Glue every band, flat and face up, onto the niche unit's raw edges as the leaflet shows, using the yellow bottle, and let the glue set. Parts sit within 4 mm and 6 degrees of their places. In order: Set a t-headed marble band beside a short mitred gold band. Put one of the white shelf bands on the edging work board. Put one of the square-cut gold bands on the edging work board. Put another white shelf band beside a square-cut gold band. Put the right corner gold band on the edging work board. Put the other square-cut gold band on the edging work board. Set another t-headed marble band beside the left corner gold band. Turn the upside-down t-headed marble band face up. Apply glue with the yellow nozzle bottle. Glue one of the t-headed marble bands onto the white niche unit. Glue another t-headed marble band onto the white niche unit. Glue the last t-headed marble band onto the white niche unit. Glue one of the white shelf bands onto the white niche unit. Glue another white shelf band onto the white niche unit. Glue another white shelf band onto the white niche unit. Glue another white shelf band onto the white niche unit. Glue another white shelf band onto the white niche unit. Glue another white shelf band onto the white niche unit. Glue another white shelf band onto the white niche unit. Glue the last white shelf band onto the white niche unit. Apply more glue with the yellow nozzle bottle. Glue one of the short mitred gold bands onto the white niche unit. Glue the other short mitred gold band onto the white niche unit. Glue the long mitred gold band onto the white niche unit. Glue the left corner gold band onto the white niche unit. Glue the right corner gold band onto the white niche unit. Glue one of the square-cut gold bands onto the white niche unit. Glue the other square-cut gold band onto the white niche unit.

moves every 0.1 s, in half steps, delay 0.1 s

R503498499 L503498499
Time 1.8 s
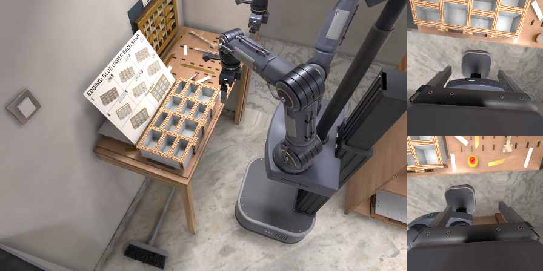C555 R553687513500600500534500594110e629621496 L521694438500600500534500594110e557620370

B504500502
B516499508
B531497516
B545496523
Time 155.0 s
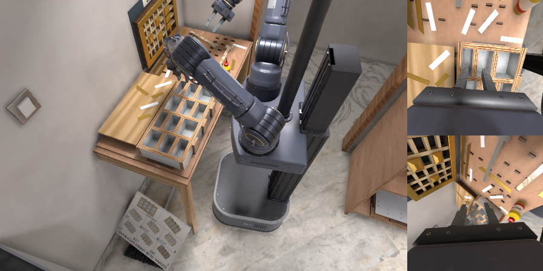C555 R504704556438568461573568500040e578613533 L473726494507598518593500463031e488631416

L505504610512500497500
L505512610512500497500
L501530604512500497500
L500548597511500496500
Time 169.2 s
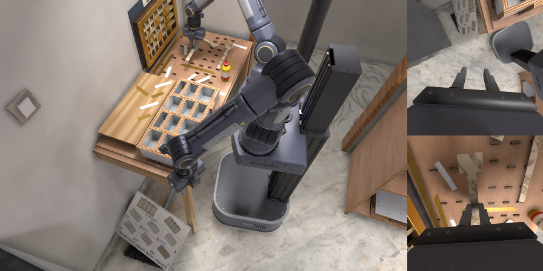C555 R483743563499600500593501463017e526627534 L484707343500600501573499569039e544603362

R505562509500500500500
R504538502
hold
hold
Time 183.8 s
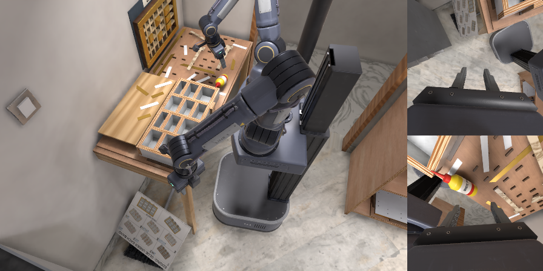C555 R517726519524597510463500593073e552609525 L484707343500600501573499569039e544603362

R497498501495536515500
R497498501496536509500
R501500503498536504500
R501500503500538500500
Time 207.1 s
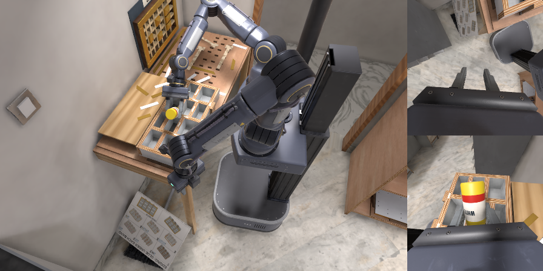C555 R462729431488565425401500516043e505661538 L484707343500600501573499569039e544603362

R462508501499504502500
R457500512500506500500
R463490505
R468486488
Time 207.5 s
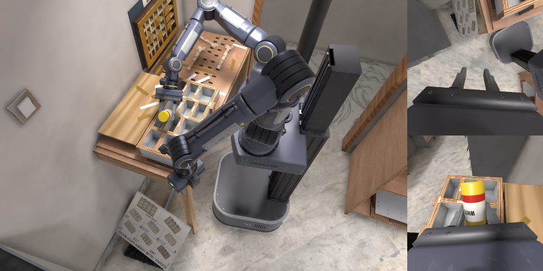C555 R454729432486564425402500519043e502663537 L484707343500600501573499569039e544603362

R479494464
R486506443
R488508433
R481500436
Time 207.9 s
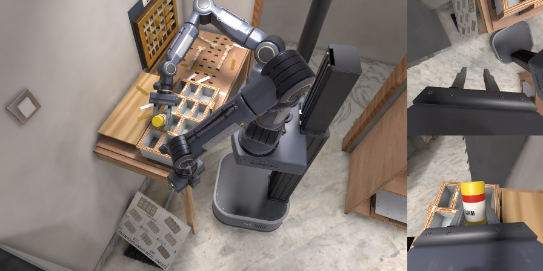C555 R450730423486564425402500518043e498664531 L484707343500600501573499569039e544603362

R471490443499502502500e471508447
R467486446
R483494455
R508504464500498500500
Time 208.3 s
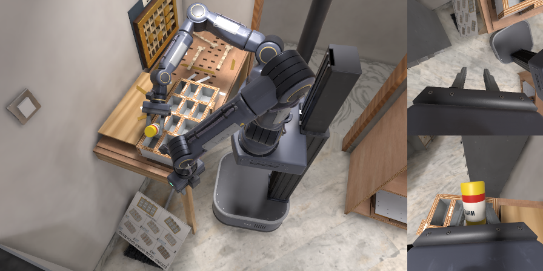C555 R443729409485564425402500519043e491665517 L484707343500600501573499569039e544603362

R529508474500496500500
R542502480500496500500
R536490479499496502500
R522486470
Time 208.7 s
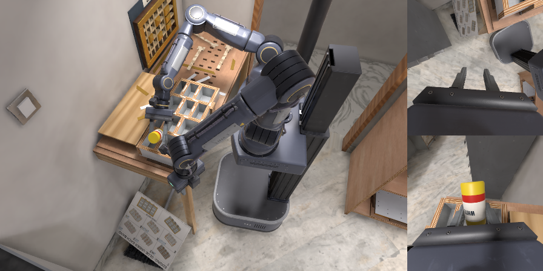C555 R449730405487564425401500517043e490663514 L484707343500600501573499569039e544603362

R494494460500498500500
R470506449
R466508443
R474500442
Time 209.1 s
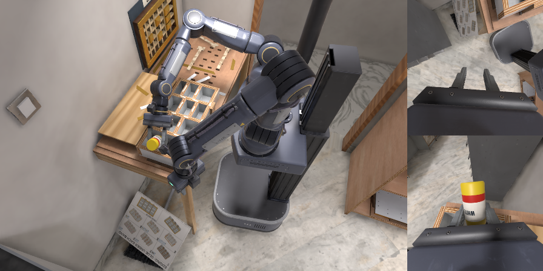C555 R446730393488564424401500515043e486665504 L484707343500600501573499569039e544603362

R481488450
R487484461
R494488480
hold
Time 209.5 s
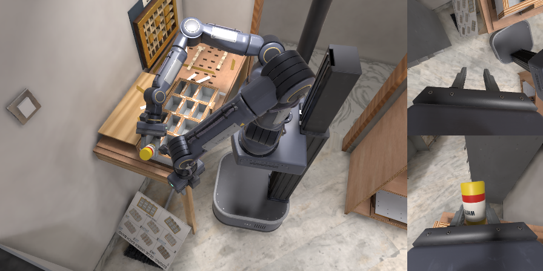C555 R442728385488565425401500515043e485666495 L484707342500600501573499569039e544603362

hold
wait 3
R504496502
hold
R503496503
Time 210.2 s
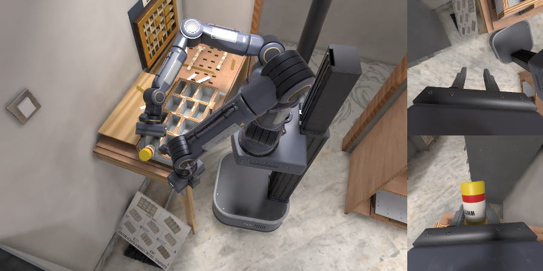C555 R442728385488564424401500516043e485666495 L484707342500600501573499569039e544603362

hold
hold
R506480507500502500500
R509464515503506499500
R511460529510516498500
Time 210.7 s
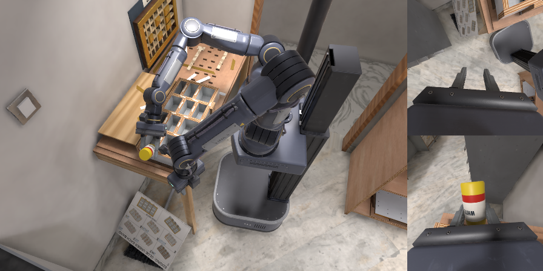C555 R443726386487564425401500517043e486662496 L484707342500600501573499569039e544603362

R513470543518526495500
R516482553522532495500
R518492557523532493500
R519498559521532492500
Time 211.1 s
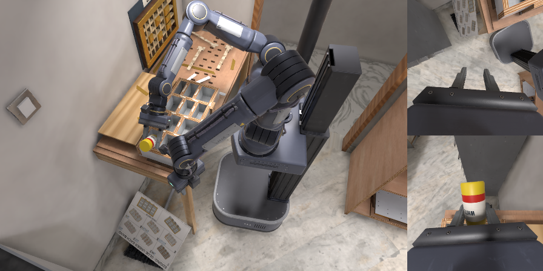C555 R445721395476574437406500535043e495640492 L484707342500600501573499569039e544603362

R519500559520532489500
R521502560520534489500
R522502558518532489500
R523502556519532487500e534462478
